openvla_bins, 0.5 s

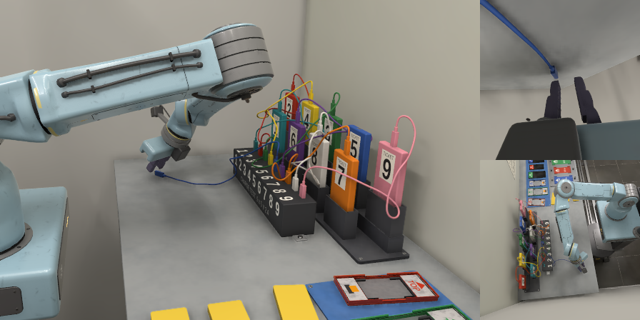R -193 9 1168, -48 66 58, -60 24 -76, 21. Base. Camera 1212, 3 -95 -31

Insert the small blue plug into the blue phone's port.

132 133 136 130 127 130 74 128 128 128
